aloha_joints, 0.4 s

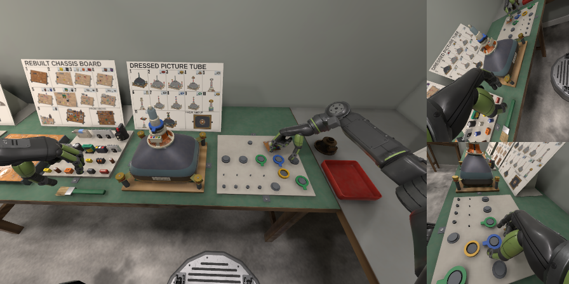R joints 62 47 -60 65 116 -82 -40, 496 -248 44, -42 26 -87, 51 86 1, 38, tips 15 11 125, 15 83 126, 7 44 74, -10 40 66, -21 39 60. L joints 94 109 -82 123 114 -68 -33, 305 389 169, 1 1 -100, -70 71 0, 41, tips 15 -19 124, 24 -75 125, 7 -75 125, -10 -40 66, -22 -40 59. Torso joints 305. Base. Head 2 47. Camera 100 3 525, 68 2 -73, 3 -100 0
[1.632, 1.900, -1.434, 2.149, 1.992, -1.185, -0.578, 0.43, 0.015, -0.019, 0.124, 0.024, -0.075, 0.125, 0.007, -0.075, 0.125, -0.010, -0.040, 0.066, -0.022, -0.040, 0.059, 1.079, 0.825, -1.048, 1.128, 2.019, -1.434, -0.705, 0.40, 0.015, 0.011, 0.125, 0.015, 0.083, 0.126, 0.007, 0.044, 0.074, -0.010, 0.040, 0.066, -0.021, 0.039, 0.060, 0.305, 0.000, 0.000, 0.000, 0.031, 0.821]

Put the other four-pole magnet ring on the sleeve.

[1.633, 1.900, -1.434, 2.149, 1.992, -1.185, -0.578, 0.43, 0.015, -0.019, 0.124, 0.024, -0.075, 0.125, 0.007, -0.075, 0.125, -0.010, -0.040, 0.066, -0.022, -0.040, 0.059, 1.057, 0.799, -1.050, 1.091, 2.009, -1.432, -0.750, 0.40, 0.015, 0.011, 0.125, 0.015, 0.084, 0.126, 0.007, 0.044, 0.074, -0.010, 0.041, 0.065, -0.021, 0.039, 0.059, 0.305, 0.000, 0.000, 0.000, 0.030, 0.821]
